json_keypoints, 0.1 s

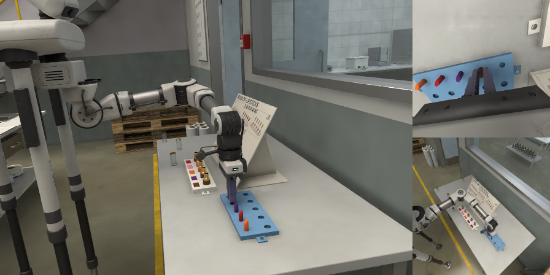R 673 -312 36, 0 0 -100, 0 100 0, 11. Base. Camera 479 -1170 459, 14 95 -26, 98 -17 -7
{"arm": {"points": [673.4, -312.4, 155.8, 673.2, -328.1, 35.8, 673.2, -296.8, 35.8]}, "base": [0.0, 0.0, 0.000]}

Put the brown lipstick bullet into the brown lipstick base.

{"arm": {"points": [671.5, -305.3, 174.0, 671.3, -319.7, 54.0, 671.4, -290.6, 54.0]}}
